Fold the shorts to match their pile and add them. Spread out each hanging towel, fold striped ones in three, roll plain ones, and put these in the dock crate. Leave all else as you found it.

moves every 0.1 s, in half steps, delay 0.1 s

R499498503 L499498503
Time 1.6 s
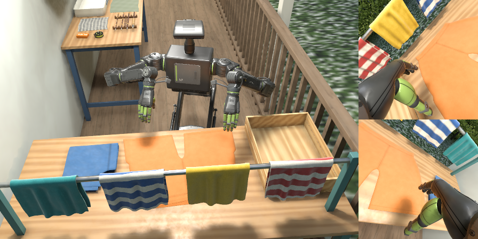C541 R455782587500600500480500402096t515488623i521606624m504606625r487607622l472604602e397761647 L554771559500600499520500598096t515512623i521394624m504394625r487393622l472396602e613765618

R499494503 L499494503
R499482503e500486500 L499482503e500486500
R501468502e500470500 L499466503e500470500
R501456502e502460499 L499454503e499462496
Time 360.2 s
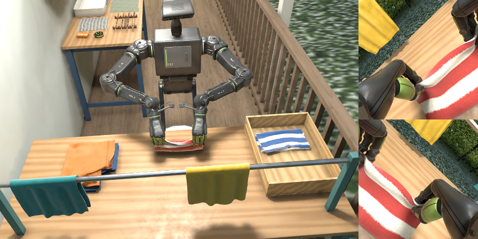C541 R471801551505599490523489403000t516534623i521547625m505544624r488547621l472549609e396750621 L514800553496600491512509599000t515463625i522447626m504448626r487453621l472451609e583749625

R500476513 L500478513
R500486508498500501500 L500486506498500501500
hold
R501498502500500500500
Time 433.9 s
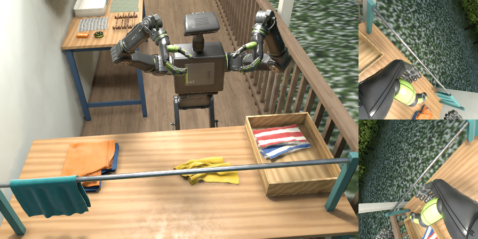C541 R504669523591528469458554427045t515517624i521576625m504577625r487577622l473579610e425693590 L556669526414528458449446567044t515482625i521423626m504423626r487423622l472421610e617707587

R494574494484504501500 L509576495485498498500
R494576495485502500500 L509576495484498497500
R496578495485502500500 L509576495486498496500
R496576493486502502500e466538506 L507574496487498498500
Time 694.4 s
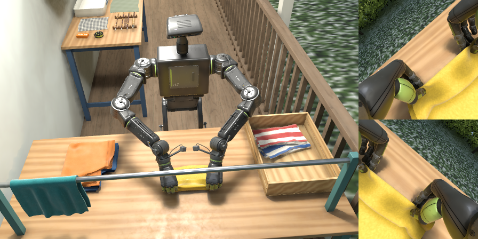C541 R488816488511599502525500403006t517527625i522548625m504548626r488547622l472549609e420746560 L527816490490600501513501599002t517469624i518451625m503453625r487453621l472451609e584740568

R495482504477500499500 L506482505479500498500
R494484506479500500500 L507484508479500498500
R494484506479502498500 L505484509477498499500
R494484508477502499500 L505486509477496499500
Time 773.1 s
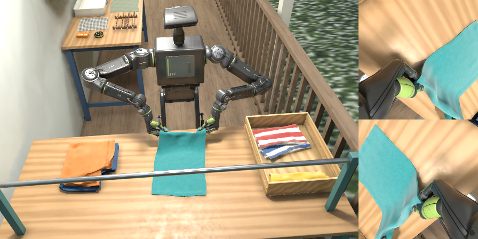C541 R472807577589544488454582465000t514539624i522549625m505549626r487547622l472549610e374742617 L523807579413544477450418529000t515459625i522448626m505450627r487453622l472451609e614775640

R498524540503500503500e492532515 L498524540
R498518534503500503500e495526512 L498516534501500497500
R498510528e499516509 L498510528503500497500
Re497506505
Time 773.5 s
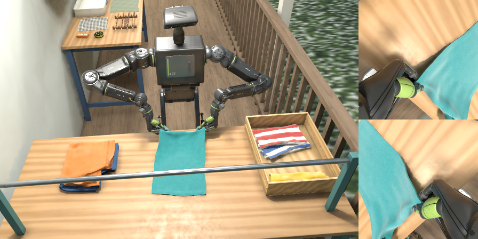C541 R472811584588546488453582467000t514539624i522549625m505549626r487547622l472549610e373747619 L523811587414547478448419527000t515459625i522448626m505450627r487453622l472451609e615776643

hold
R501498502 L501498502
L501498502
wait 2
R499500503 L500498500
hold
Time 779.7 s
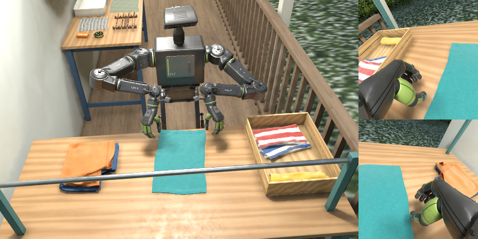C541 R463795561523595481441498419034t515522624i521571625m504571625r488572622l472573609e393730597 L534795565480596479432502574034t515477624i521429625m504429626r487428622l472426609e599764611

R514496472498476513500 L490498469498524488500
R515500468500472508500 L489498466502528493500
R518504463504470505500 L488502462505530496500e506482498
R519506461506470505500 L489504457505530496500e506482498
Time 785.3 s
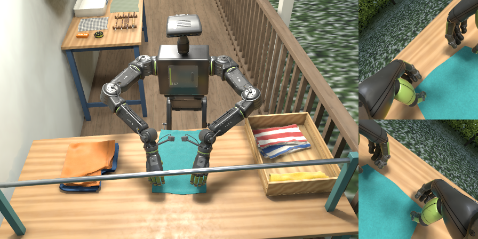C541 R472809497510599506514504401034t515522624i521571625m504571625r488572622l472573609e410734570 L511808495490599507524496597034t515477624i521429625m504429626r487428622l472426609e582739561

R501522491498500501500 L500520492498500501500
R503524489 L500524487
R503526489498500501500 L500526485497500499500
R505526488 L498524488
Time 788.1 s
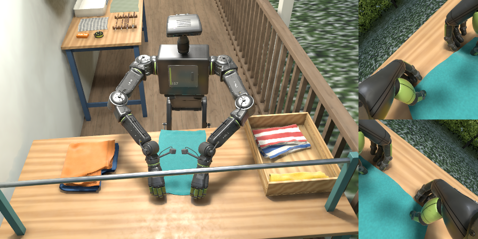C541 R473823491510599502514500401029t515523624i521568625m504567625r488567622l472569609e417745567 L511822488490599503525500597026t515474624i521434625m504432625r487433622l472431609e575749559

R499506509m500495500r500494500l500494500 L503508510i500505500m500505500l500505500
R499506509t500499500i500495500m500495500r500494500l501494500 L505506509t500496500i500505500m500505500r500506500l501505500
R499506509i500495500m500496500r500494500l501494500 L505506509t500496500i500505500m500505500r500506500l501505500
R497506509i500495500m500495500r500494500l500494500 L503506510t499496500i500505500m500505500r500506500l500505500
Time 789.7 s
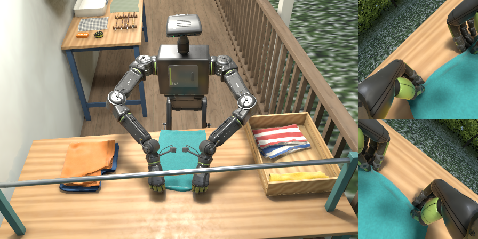C541 R473823494510599503514502401002t516529624i521546624m504547624r488547621l472549610e415744568 L511822491490599503525499597000t516462625i522448626m504449626r487453621l472451609e578749560

Rm500495498
Rt502522493
Rt502522493i501489495
Rm501496498 L505506503
R494504502 L505504503
R496498501 L505498503501498497500
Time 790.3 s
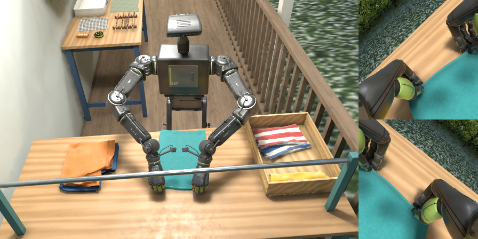C541 R473823494510599503514502401001t515530624i519546624m504545624r488547621l472549610e415744568 L511821491490599503525499597000t514461624i518448626m503450626r487453621l472451609e578749560

R496490501498500501500t502522493 L506492505
R496482501 L504484505
R497476503496500499500 L502478506496500499500
R497474505492500500500t502522493m500495498 L502476506493500498500
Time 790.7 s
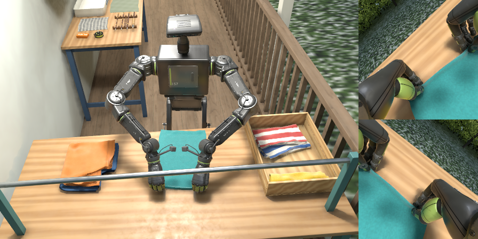C541 R473820494510599502514500401000t515531624i519547624m505545624r488547621l472549610e414743569 L511819492490599503524499597000t514461624i518448626m503450626r487453621l472451609e579747560

R498474507490500501500 L504476507491500499500
R498478507490500501500 L504478507490498501500
R500482506492500500500t502523493 L504482505492498500500
R497486505494500500500 L503486503494500500500
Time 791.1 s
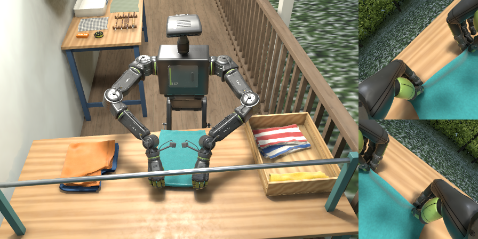C541 R473816494510599495514493401000t515531624i519547624m504545624r488547621l472549610e411741570 L512815492490599496523506597000t514461624i518448626m503450626r487453621l472451609e582746561

R497492503
L501496502
hold
hold
R499494504 L501492504
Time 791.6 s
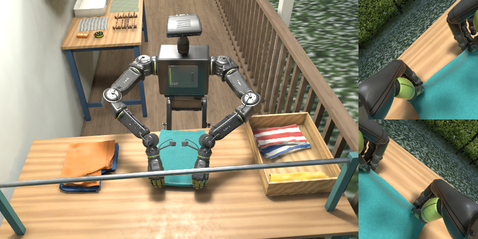C541 R473815494510599493514492401000t515531624i519547624m504545625r488547621l472549610e410741570 L512814492490599495524507597000t514461624i518448626m503450626r487453621l472451609e582745561

R500490508 L500488506498500501500
R502486512498502501500 L497484511496500501500
R503484518496502501500 L497484518494500502500
R503486522494500502500t502516495i501491496m500497498e489492505 L498486521494500502500t502483494i502514495m501505497
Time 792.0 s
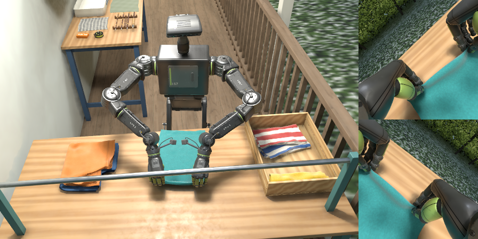C541 R473813497509599492513491401000t515531624i519547624m504545625r488547621l472549610e409740571 L511812494490599492523510597000t514461624i517448626m503450626r487453621l472451609e584745562

R501490525494500500500t501511497i501494498m500499499e489494505 L501490523496500501500t502489496i503511496m501504498e512494505
R501496525496500499500 L501496525496500499500
R501498525496500499500m501498499 L501500525494500500500t501488496
R501506525494500502500 L499508525494500500500
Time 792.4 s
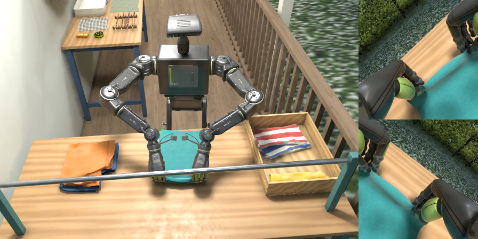C541 R473812501509599488513487402001t515532624i520548625m504546625r488547621l472549610e405740573 L511811499489599489523514596000t516464625i522450625m504450626r487453621l472451609e588745563

R503510522494500502500 L501508523494500500500
R502514520494500500500 L500512521496500501500
R500514519494500500500 L502514518494500502500
R500512515496500499500 L500512515
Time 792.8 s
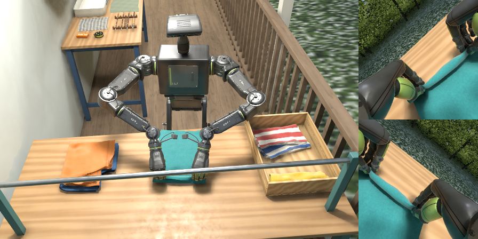C541 R473815505509598483513482402001t515532624i520548625m504546625r488547621l472549610e403744574 L512814503489598484523518596000t516464625i522450625m504450626r487453621l472451609e590748565

R501508510 L499508511496500499500
R502504506498500501500 L499502504
hold
hold
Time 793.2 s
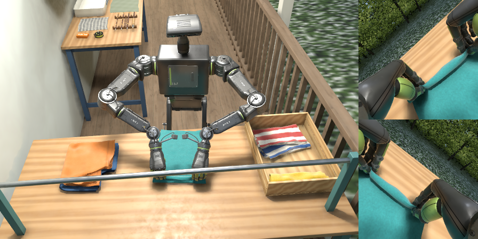C541 R474816506509598482513481403001t515532624i520548625m504546625r488547621l472549610e403745575 L512815504489598482523520595000t516464625i522450625m504450626r487453621l472451609e590750565

hold
R499498504494500500500 L501500504496500501500
R499498504489500499500 L500500506490500501500
R498500507484502501500 L500500508484500501500
R499500509477502501500 L503500510477500501500e509524510
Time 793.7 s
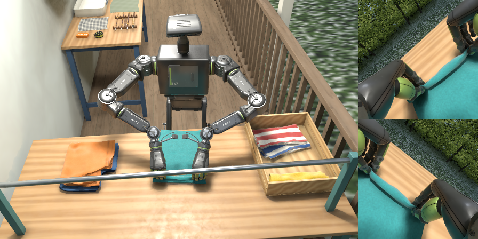C541 R474816506509597476513475404001t515532624i520548625m504546625r488547621l472549610e402748576 L511815504488597477523525594000t516464625i522450625m504450626r487453621l472451609e591752566

R499500511475500499500t501511497e493528511 L504502511475500501500e507524508
R499500511475500499500t501510498 L501502510475498501500e505530511
R499502511475502501500 L501502510475498501500e504536511
R499502511473502502500t501511497 L501502510473498502500t500485496e504536513
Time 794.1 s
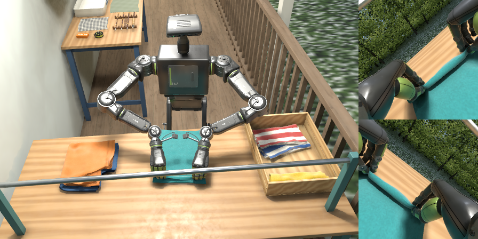C541 R474816508509591459512458410000t515532624i520548625m504547625r488547621l472549610e400754578 L512815505488591460522542588000t516464625i522450625m504450626r487453621l472451609e593758569

R499502511473502502500t501510497 L501504510473498502500t500487496
R499502511475502501500 L501502510475500501500
R500504508481500500500t501511497 L501504510482500502500t500485495i498510496
R502502506485500500500t501510497 L502502508485498500500t500487496i498509497
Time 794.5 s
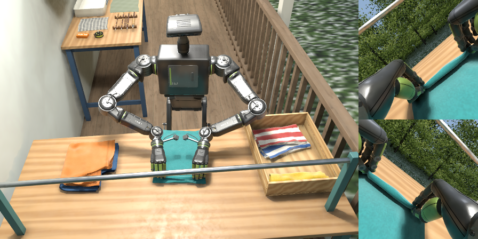C541 R473817509507582443511442419000t515532624i521549625m504547625r488547621l472549610e400761580 L512816507487582444521557579000t516463625i522450625m504450626r487453621l472451609e594765572

hold
L501498502498500501500
R499498503
hold
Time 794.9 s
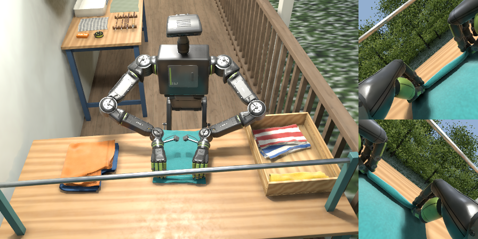C541 R474817509507579439511439422000t515533624i521549625m504547625r488547621l472549610e400763581 L512816507487579440520561577000t516463625i521449626m504450626r487453621l472451609e594767572

hold
hold
R500500508508500500500t500508498i500495498m500499499r500502501l500502500 L500500506508500500500t500489497i499507498m500501499r500498501l500498500
R500502515516498499500t500502499i501504500m500508500r499509501l499507500 L499502511516500499500t500498498i500495501m500494500r500491501l499492501
R498500515518498498500t500496500i501514501m500514500r499516501l499517500 L502500512518502498500t499507499i500488500m500485500r500484501l499482501
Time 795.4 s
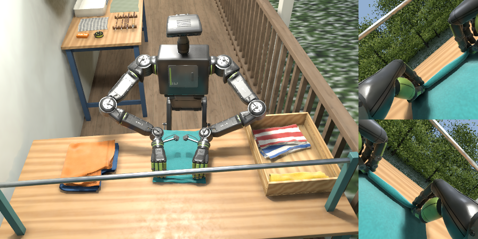C541 R474818511507583444512444418002t515532624i521549625m504549625r487550622l472551610e399761581 L512817508487583445520556580000t516463625i522447626m504449625r487451622l472449609e594765572

R500498513520498498500t500494501i500515501m500516501r500518500l500518500 L501498510520502498500t499511500i499486500m500485500r500482500l500482500
R501498510521500500500t500494501i500517500m500513500l501512500e498472492 L501496510520500498500t500512500i500483500m500488500l501489499e501472489
R499498511521500500500i500510499m500508500l501506499e500472492 L500496513520500498500t500506500i500493499l501494499e501472489
R500496513521498500500e498474494 L502498512521502500500m500498500e501474491
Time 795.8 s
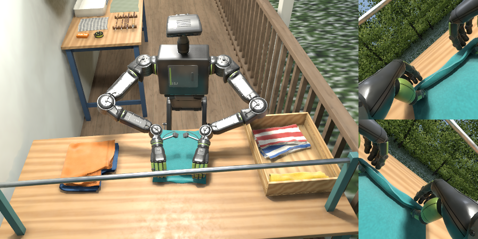C541 R473818513508590457512456411025t515527625i521567626m504566625r487567622l472568609e398756580 L512817511488590458521543588027t515474624i521431626m504433625r487433622l472432609e594760570

R500496513520498498500i500501500e500474494 L501498510521502500500r500499500
R500496513520500498500l500501500e502474493 L502496512520502498500
R499496511521500500500e501480496 L502496512520500498500
R499496511519498500500e501478496 L502496512520500498500
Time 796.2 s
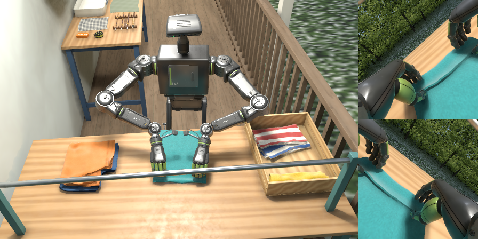C541 R473818516509596472512471405027t515526625i521568626m504567625r487567622l472570609e398751579 L513817513488596473523529593026t515474624i521432625m504432625r487432622l472430609e595755569

R501494510518498498500 L501494510520502498500
R501492510521498500500 L501492510519502500500
R500490508521498500500 L500490508519500500500
R499484504521500500500 L501482502520500498500
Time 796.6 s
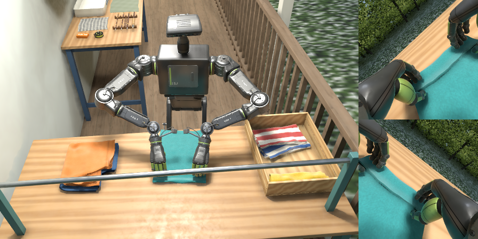C541 R473817519510599487513485402027t515526625i521568626m504567625r487568622l472570609e398746578 L513817516489599488523515596026t515474624i521432625m504432625r487432622l472430609e595750568

R499478498521500500500 L501476496520502498500
R500474485518498498500 L500474485520502498500
R499476475518498498500 L499478475520502498500
R499482465516500499500 L498484465516500499500
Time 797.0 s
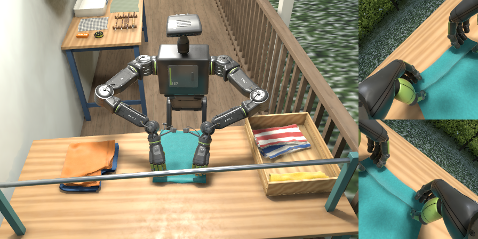C541 R473813516511599502514500401027t515526625i521568626m504567625r487568622l472570609e400739576 L513812513491600503525499597026t515474624i521432625m504432625r487432622l472430609e592743565

R499490456515500500500e531482480 L497490457513500500500e485492492
R498496454513500500500e533488479 L498496454511500501500e467492483
R497498457510500499500 L500498458510500499500e469496487
R498498473 L498498473e479500492
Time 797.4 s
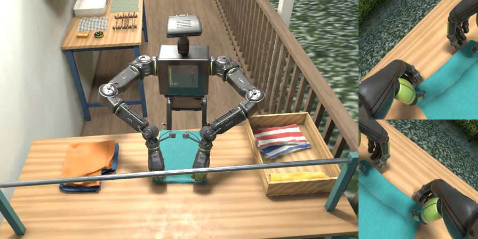C541 R473812507511599512514510402027t515526625i521568626m504567625r487568622l472570609e407736572 L512811504491599513525490596026t515474624i521432625m504432625r487432622l472430609e585742562

hold
hold
hold
hold
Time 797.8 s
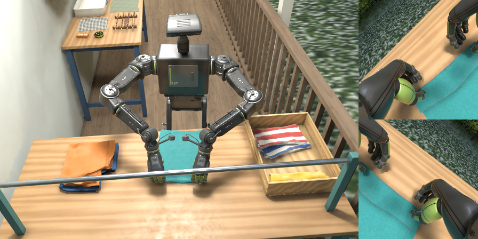C541 R472812506511599512514510402027t515526625i521568626m504567625r487568622l472570609e408736572 L512812503491599513525489596026t515474624i521432625m504432625r487432622l472430609e585742562

hold
R500502500 L500502500
R503510501 L499508503
R504516501498498501500 L499514503498500501500
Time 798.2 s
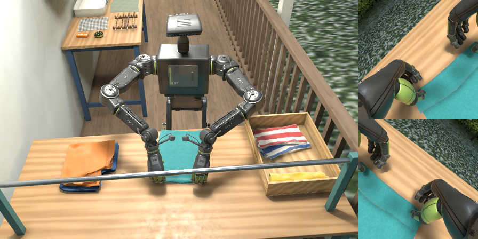C541 R473814505511599512514510402027t515526625i521568626m504567625r487568622l472570609e408737571 L512813502491599513525489596026t515474624i521432625m504432625r487432622l472430609e584742562

R504520501496498501500 L499518503496500501500
R504522499494500502500 L499522503496500499500
R504524499 L497524503496500499500
R503524501496500501500 L497522503496500501500
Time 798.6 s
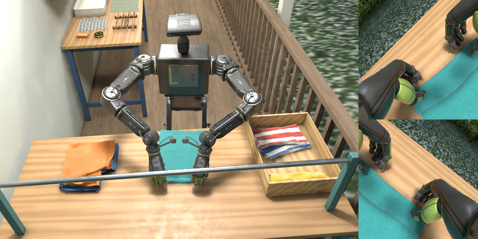C541 R474819505510599509515508401027t515526625i521568626m504567625r487568622l472570609e409740571 L512817502491599510525492597026t515474624i521432625m504432625r487432622l472430609e584745562

R501524502 L499524503
R501524504 L501524502
R501526504 L499524503
R501526504 L499524504
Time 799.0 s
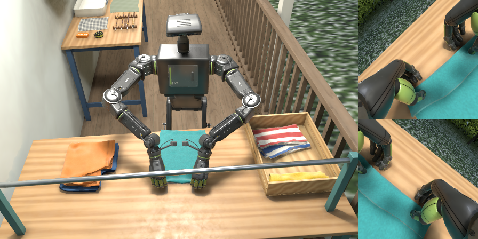C541 R474822504510599508515506401027t515525625i521568626m504567625r487568622l472570609e410743570 L511822502490599509525494597027t515474624i521432625m504433625r487432622l472430609e583748562

R499524504 L501526504
R499520503t500502500 L501522504
R497518503 L501518504t501499501
R497514503t501502500m500501501 L501514504
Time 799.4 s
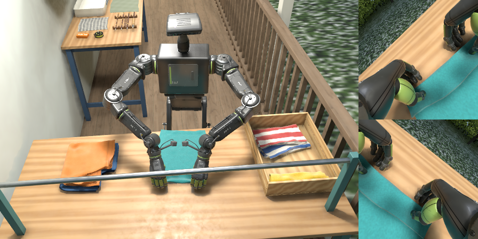C541 R474823504510599508515507401027t514525624i521568626m504567625r487568622l472570609e411743570 L511822502490599509525494597027t515475624i521432625m504434624r487432622l472430609e583749562

R497512503 L503512503t501498501m500498502
R497510503m500502501 L503510503
hold
R497508503 L501508504
Lm500497501
Rt501502500
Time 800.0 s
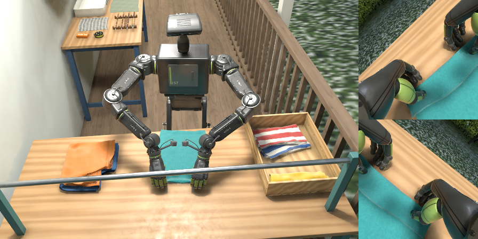C541 R474822505510599508515507401026t515526624i521568626m504567625r487568622l472570609e410743570 L512821502490599509525493597026t515474625i521432625m504433625r487432622l472430609e583749562

Rm499502501 Lt501498499
hold
Lm500497501
Rt501503499
Rt500506499i500493499m500495500r500494500l500495500 Lt500495500i500504500m500504500r500506500l500505500
R498508501502502499500t500506500 L501508504499498498500
R497508503t500504500i500494500m500495500r500494500l500495500 Li500504500m500505500r500506500l501505500
R497508505504502499500t500499500i500496500m500495500r500494500l501495500 L502508506t500499500i500504500m500505500r500506500l501506500
